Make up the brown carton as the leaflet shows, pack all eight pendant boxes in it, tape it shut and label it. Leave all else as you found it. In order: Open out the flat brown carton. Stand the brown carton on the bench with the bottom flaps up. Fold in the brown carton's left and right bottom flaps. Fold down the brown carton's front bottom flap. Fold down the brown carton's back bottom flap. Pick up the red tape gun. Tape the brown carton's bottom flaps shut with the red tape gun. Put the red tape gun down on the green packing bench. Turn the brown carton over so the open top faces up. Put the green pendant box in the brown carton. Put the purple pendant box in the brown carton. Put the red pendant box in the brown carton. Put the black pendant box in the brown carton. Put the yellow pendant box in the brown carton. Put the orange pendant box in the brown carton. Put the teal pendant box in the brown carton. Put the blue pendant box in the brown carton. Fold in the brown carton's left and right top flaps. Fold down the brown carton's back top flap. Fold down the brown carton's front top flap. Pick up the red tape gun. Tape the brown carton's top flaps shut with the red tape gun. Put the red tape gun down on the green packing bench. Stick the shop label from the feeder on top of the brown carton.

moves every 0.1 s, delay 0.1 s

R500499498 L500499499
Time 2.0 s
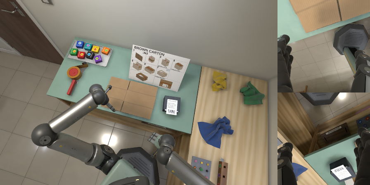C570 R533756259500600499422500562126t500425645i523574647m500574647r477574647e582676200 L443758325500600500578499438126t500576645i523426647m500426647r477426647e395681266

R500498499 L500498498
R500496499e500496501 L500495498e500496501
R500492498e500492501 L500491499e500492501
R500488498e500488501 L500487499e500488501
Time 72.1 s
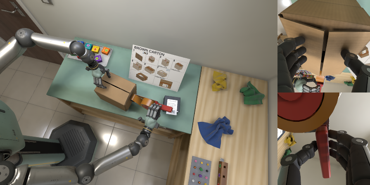C570 R530752318544497590455413520015t500482645i523515646m500515646r477515647e429728222 L442753364528593477543510590070t500544645i523456646m500456647r477456647e349675391

R495499503503500506500 L498510501i500500501
R494499503503500505500i500487495m500482492r500478490 Lt500503501
R495499502502499504500 Lt500504501i500500501
hold
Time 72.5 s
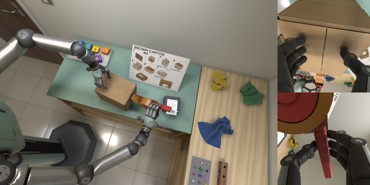C570 R529752318545497589460410517016t500481645i523513645m500515646r477516647e428730221 L442754364528593477543509590069t500543645i523457646m500456647r477456647e349676391

Lt500505501i500499501
hold
hold
R496492504 Lt500506500
R495486504i500489496 Li500498501
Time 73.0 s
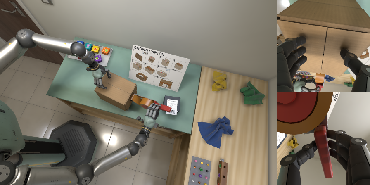C570 R529752318544497590460410517016t500481645i523513645m500515646r477516647e428730222 L442754364528593477543509590069t500544645i523457646m500456647r477456647e349676391

R496481503 Lt500506500
R496480502 Lt500506500i500497501
R496479503 Lt500507501
R495478503501500500500 Li500496501
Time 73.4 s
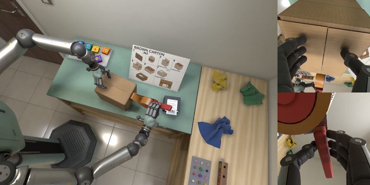C570 R529745318544498590460410517016t500481645i523513645m500515646r477517647e428729219 L442754364528593477544509590070t500544645i523458647m500456647r477456647e349676391

R492464505497500492500
R485452509492499483500 Lt500507500i500495501
R472451515488499477500
R462458520486500473500 Li500494501
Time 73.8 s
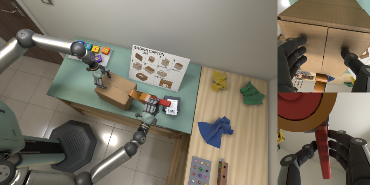C570 R524729321543497590444421525016t500481645i523514646m500515646r477515646e429727213 L442754364528593477544509590071t500545645i523458647m500456647r477456647e349676391

R457464522487500472500e502491483
R455464523487500471500 Lt500507500i500493500
R454465524486499471500 Li500493500
R454467524486499471500 Li500492500
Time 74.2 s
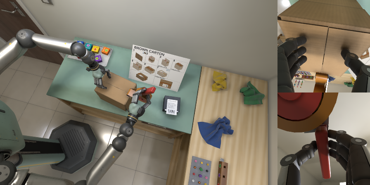C570 R505713330543498590417459538016t500481645i523514646m500515646r477515646e430723204 L442754364528593477544509590072t500546645i523457647m500456647r477456647e349676391

R454472523486500472500
R457481522487500474500t500532483i500486494r500480491
R460494520489499477500 Li500497500
R465504518491499480500
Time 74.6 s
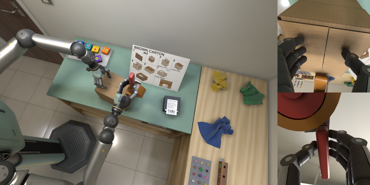C570 R486703340542499591409504542016t500481645i523515646m500515646r477514646e432718203 L442754364528593477544509590072t500546645i523454647m500456647r477456647e349676391

R478511511494500488500
R490511505497500495500 Li500499501
R498509501
R500509501499499500500 Lt500504501m500501500
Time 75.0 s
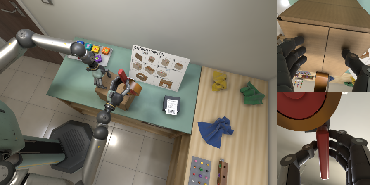C570 R478706344542499591411521541016t500482645i523516646m500515646r477514646e431720204 L442754364528593477544509590073t500547645i523454647m500456647r477456647e349676391

Lt500496500i500502500m500503500r500503500
Lt500490500i500505500m500505500r500505500
L500500501500500500500t500487499i500507499m500506499r500506499
Lt500487499i500509499
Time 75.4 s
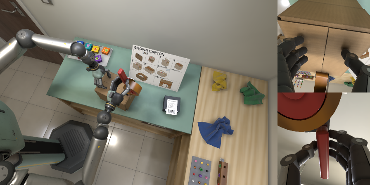C570 R478706344541498591411521541016t500481645i523515646m500515646r477514646e431720205 L442754364528593477544509590067t500544645i523454647m500459647r477459647e349676391

Li500508500m500503500
Lr500501500
hold
hold
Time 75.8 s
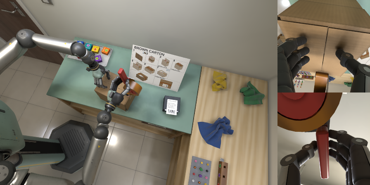C570 R478706344541498591411521541016t500481645i523515646m500515646r477514646e431720205 L442754364528593477544509590052t500533644i523459646m500463646r477463646e349676391

hold
L499500500500500500500
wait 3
R494508503498500502500 L499503501m500499500
R487507506497500503500 L498506501500500500500t500505501i500499500m500497500r500497501
R480507510498500503500 L498507501t500512501i500495500m500492500r500493500
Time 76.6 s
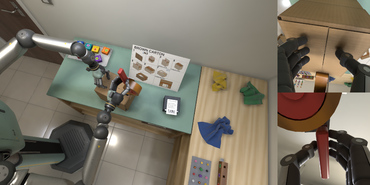C570 R477706344541499591411521541016t500481645i523515646m500515646r477514646e431720205 L442755364527593476544510589052t500533644i523460646m500463646r477463646e349676391

R474507514 L497503503t500515501i500493500m500491500r500491500
R471507515 L491485510t500517501i500492501r500493500
R469507516 L485465520t500517500m500496500
R468507516 L487453529499499498500t500508500i500498500
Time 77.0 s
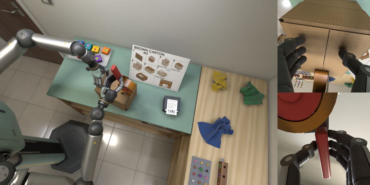C570 R468706349542501591411520541016t500481645i523514646m500515646r477515646e431722208 L441753365527593477544510589070t500543645i523454646m500455647r477455646e348675392

R467506516 L492456534t500502500
R468507516 L500459540498500498500t500498500
R469507515 L507465541498499497500e504477492
R471507515 L517467534498498496500e514477484
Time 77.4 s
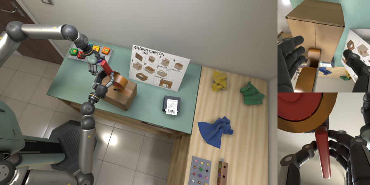C570 R454706356542501591411520541016t500481645i523514646m500515646r477515647e430727215 L438733380530592475543510590079t500550645i523453646m500453647r477454647e342666395

R470507515 L528466524497498496500e529480471
R471507513 L538471507497498495500e541491461
R471507513 L543476495497498494500e546499453
R473507512 L528487492
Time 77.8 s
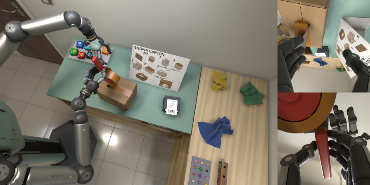C570 R442706362542501591411520541016t500481645i523514646m500515646r477515647e427731223 L449719391536589472541512590077t500549645i523453646m500453647r477454647e352657384

R476507512 L509494497
R478507511 L498499501500499499500
R477507512498500500500
R467503517494500492500e498498526
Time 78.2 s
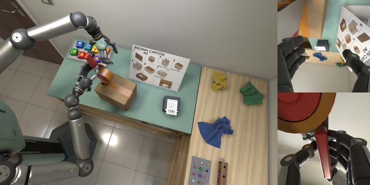C570 R432706367542501591411520541016t500481645i523514646m500515646r477516647e425734231 L457715389539587471541512590077t500549645i523453646m500453647r477454647e360657376

R455501523490500483500 L501502495
R451508525488500477500 L512510477500499499500
R450516524487499473500 L523518458499499497500
R452525521486499471500i500483494r500481492 L526522449498499497500
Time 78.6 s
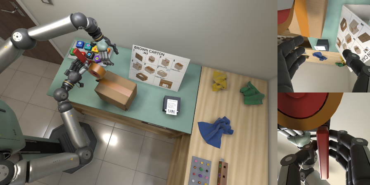C570 R415708376542503591418545536016t500482645i523516646m500515646r477514646e424731246 L460718386540587471540512591077t500549645i523453646m500453647r477454647e360659376

R452529520486500470500 L525526446498499497500
R455532520486500470500 L516533450499499497500
R458534519486500471500 L506541455
R469538514487500474500 L498543464
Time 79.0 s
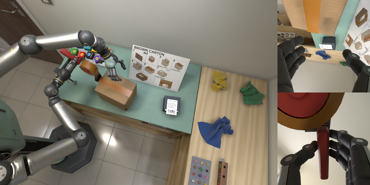C570 R394721386543504590446581522016t500482645i523517647m500515646r477514646e417727267 L471730364544584469540513591077t500549645i523453646m500453647r477453647e363668375

R478543509488500476500 L495543469
R486545505490500478500 L496533480
R487545503490500480500e481507512 L498524489
R487545503490500480500i500482492m500481492r500482492e479507512 L499520495
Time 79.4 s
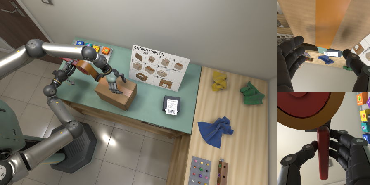C570 R384741392544504589479598506016t500482644i523517647m500515646r477514646e407728277 L470748351545584469539513591077t500549645i523453646m500453647r477453647e363680377

R488543504490500480500 L498519498
R497526499493500487500 L498511500
R507510494 L498506499
R512501493499500498500 Li500501500
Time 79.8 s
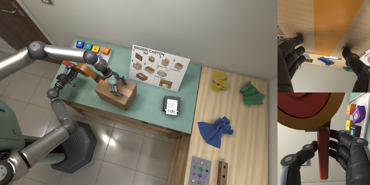C570 R379758393546503589505600494016t500482644i523517646m500515646r477514646e399732281 L470754350546583469540512591076t500548644i523452646m500453647r477453647e363683377

R509499495498500497500 Lt500501501
R505499497498500496500 Li500502501
R505499497498500496500 Lt500502501
hold
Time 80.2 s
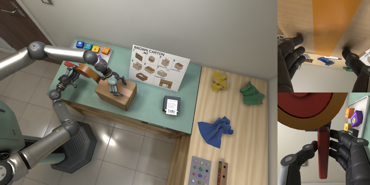C570 R382759392545504589508599492016t500482644i523518646m500515646r477514646e401731279 L470754350546583469540512591076t500548645i523452646m500453647r477453647e363683377

hold
Ri500480492r500483493
Lt500503500i500502500
hold
Li500503500
R504499498
R504501498 Lt500503500
R505503497500501499500
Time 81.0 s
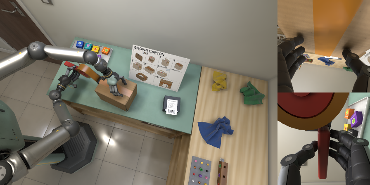C570 R382759391545504589509599492016t500482644i523518646m500515646r477513646e402731279 L470754350546583469540512591077t500548645i523453647m500453647r477453647e363683377

R505505497500501500500
R505506497
R505504497500500500500
R504500498501500502500
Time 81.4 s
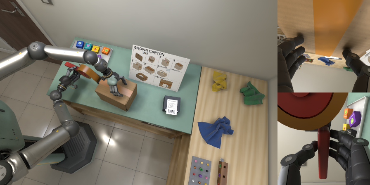C570 R383760391545504589508599492016t500482644i523518646m500515646r477513646e401732278 L470754350546583469540512591077t500549645i523453646m500453647r477453647e363683377

R499486501506501511500
R493470503510501521500 Li500502501
R492459503513500526500
R497455501513500526500e508496498
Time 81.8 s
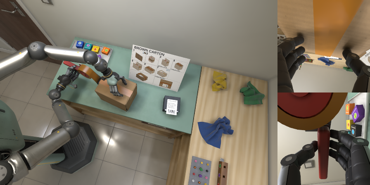C570 R382755392545504589489599501016t500482644i523518646m500516646r477514646e401733277 L470754350546583469540512591077t500549645i523453646m500453647r477453647e363683377

R500452499513500526500e510495497
R502450498514500526500e508497496 L498507500500499501500i500501500
R503450498514500526500e505499496
R502453498513500524500e503499498
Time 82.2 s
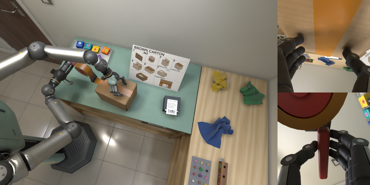C570 R381735392544504590449584521016t500482644i523518646m500516646r477514646e405732276 L470754350546583469540512591077t500549645i523453647m500453647r477453647e363683377

R502470498508500515500
R500491499502500504500
hold
hold
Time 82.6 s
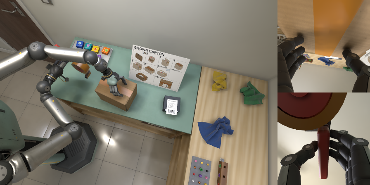C570 R382722392543504590431566530016t500482644i523517646m500515646r477514646e406732275 L471754350546583469540512591077t500549645i523453646m500453647r477453647e363683377

hold
hold
R501499498
R501500497 Li500501501
hold
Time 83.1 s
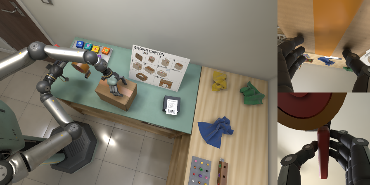C570 R382722392543504590431566530016t500482644i523517646m500516646r477514646e406732275 L471754350546583469540512591077t500549645i523453646m500453647r477453647e363683377

R500499499
L497507500
hold
L497504500t500505500i500498500m500497500r500497500
L497492500t500506500i500497500
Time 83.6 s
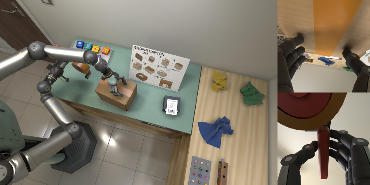C570 R382723392543504590431566530016t500482644i523517646m500516646r477514646e406732275 L470754350546583469540512591077t500549645i523453647m500453647r477453647e363683377

L497477500t500506500i500496500m500497500r500497500
L499461499t500502500
L498453498t500499500i500499500
L498447497
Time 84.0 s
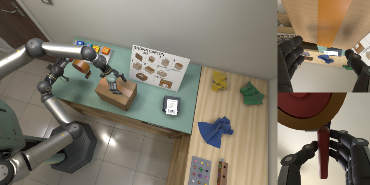C570 R383723392543504590431566530016t500482644i523517646m500516646r477514646e406732275 L470743351545584469539513591085t500553645i523450647m500450647r477451647e362678378

L499448499
L501462508500499501500t500499500
L502475520499497501500
L501483531499496500500
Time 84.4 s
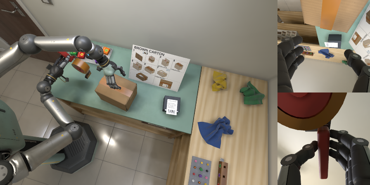C570 R382722392543504590431566530016t500482644i523517646m500516646r477514646e406732275 L470724354545584470538513592084t500552645i523450647m500450647r477450647e363667375

Rt500530484i500480491 L499487535500496500500
L497490533500496501500
L497492523
R499498497 L498495511
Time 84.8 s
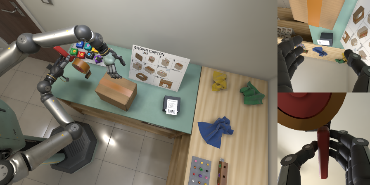C570 R383723392543504590431566530016t500482645i523517646m500515646r477514646e406732275 L471718369546584471532514594084t500552645i523450647m500450647r477450647e363663373

hold
hold
hold
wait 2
L497500496
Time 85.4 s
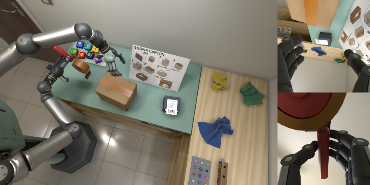C570 R383723392543504590431566530016t500482645i523517646m500515646r477514646e406732275 L471718371546584472532514594084t500552645i523450647m500450647r477450647e364662371

L497499495
hold
L498499497
L498500497
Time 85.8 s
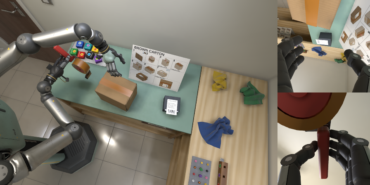C570 R383723392543504590431566530016t500482645i523517646m500515646r477514646e406732275 L471718370546584472532514594084t500552645i523450647m500450647r477450647e364662372

hold
B500500501
B500500506
B499500516
B498499526
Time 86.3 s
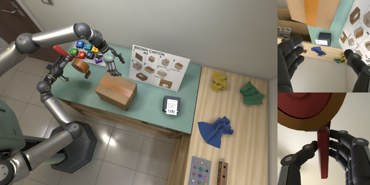C570 R381723393541504591431566529016t500482645i523517646m500515646r477514647e406732275 L469718372546584472531514594084t500552645i523450647m500450647r477450647e363662372

B497499535
B497499543
B496499551
B496499558
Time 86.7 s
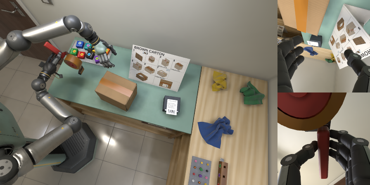C570 R365723399531504595428566521016t500482645i523517646m500515646r477514647e403732284 L455718389549584478520514597084t500552645i523450647m500450647r477450647e351662377

B495499565
B495499571
B495499573
R499498498500500498500 B495498577
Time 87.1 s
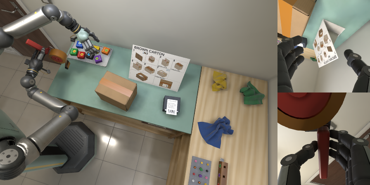C570 R335723406510504599425566505016t500482645i523517646m500515646r477514647e396732301 L425718414553584488499514599084t500552645i523450647m500450647r477450647e327662381

B494498578
R501498497 B494498581
B494498580
B495499577
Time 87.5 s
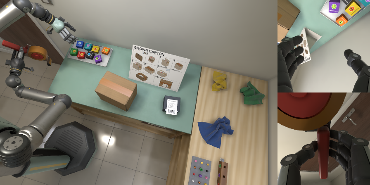C570 R298723406486504599427567487016t500482645i523517646m500515646r477514647e384732318 L384718436554584501476514596084t500552645i523450647m500450647r477450647e297662380

B495499572
B495499570
B495498562
B496499556
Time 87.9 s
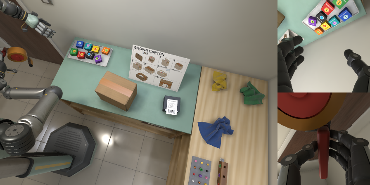C570 R265723398465504594431567472016t500482645i523517646m500515646r477514647e368732332 L342718446553584513455514588084t500552645i523450647m500450647r477450647e270662372

B497499550
R501498498500500499500 B497499542
B497499532
B498500524
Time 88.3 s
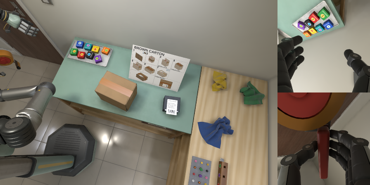C570 R246723389452504588436567462016t500482645i523517646m500515646r477514647e356732339 L315718448550584521443514581084t500552645i523450647m500450647r477450647e253662363

B499500514
R502498499
hold
hold
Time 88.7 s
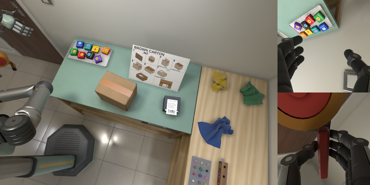C570 R241723386449504586438567459016t500482645i523517646m500515646r477514647e352732341 L308718447549584523440514579084t500552645i523450647m500450647r477450647e248662360

hold
hold
R517499507499500500500
R536500517498500501500
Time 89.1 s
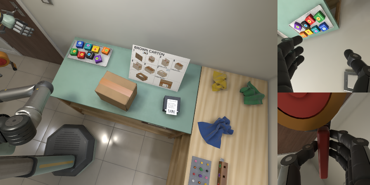C570 R242723387448504586438566459016t500482644i523517646m500515646r477514647e352732341 L309718447549584522440514579084t500552645i523450647m500450647r477450647e248662360

R551501522497499502500
R559502523496498503500
R561502523495498503500
R559502521494498503500e570490488
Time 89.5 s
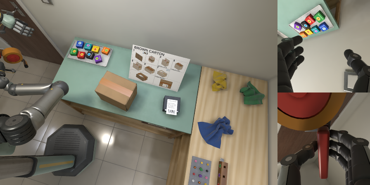C570 R265724397447507584435561454016t500482645i523517646m500515646r477514647e376733341 L309718448549584522440514579084t500552645i523450647m500450647r477450647e248662360

R559503520494498503500e568485485
R559503521494498503500e563481482
R560504522493498503500e558478479
R559503522493498504500e551475479
